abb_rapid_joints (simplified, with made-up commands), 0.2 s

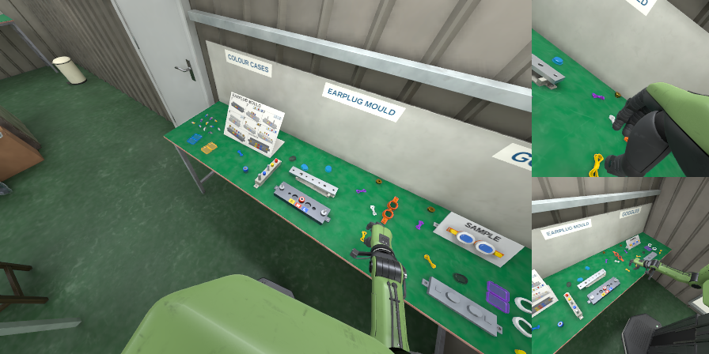R joints -10 16 97 -32 19, 490 -267 112, 34 -4 -94, 93 -13 34, 35, tips 15 22 124, 24 72 125, 6 72 125, -10 40 66. Torso joints 886. Base. Camera 118 28 832, 54 23 -81, 39 -92 0
MoveAbsJ [-10.0,15.8,97.4,-31.7,18.8], v10, fine, tool0;
g_MoveTo 34.7;
Set_thumb [15.0,22.0,124.2];
Set_index [24.1,71.6,125.2];
Set_middle [5.9,71.7,125.2];
Set_ring [-9.9,40.5,65.8];
Set_torso [886.4];
Set_base [0.0,0.0,0.0];

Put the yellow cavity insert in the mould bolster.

MoveAbsJ [-10.3,18.5,96.5,-31.4,22.1], v100, fine, tool0;
g_MoveTo 36.5;
Set_thumb [14.9,21.8,123.9];
Set_index [24.1,72.6,125.2];
Set_middle [5.9,72.7,125.2];
Set_ring [-9.9,40.5,65.9];
Set_base [0.1,0.0,0.0];
